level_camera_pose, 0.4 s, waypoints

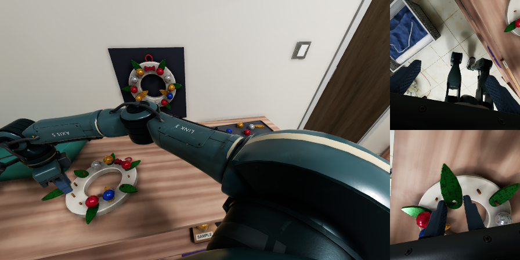R -420 413 272, 0 100 0, -67 0 74, 29. L -387 157 -33, 0 100 0, 64 0 77, 110. Base. Head -50 35. Camera 503, 0 57 82, 100 0 0
R395603318500600500433500574029 L403539242500600500564500577110 B500500500 E500500

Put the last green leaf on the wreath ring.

R395608319500600500433500574026
